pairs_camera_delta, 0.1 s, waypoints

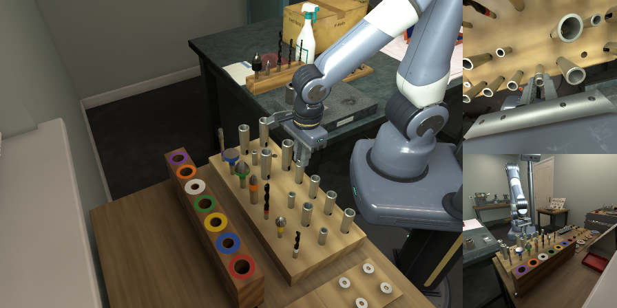R 184 14 847, 5 74 67, -45 -58 68, 18. Base. Camera 1506, -6 -74 -67

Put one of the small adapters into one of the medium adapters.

position x=+1 y=+2 z=+2 rotation rx=+0.2 ry=+0.3 rz=-0.4 grip=-9 | base forward=+0 left=+0 turn_left=+0.0
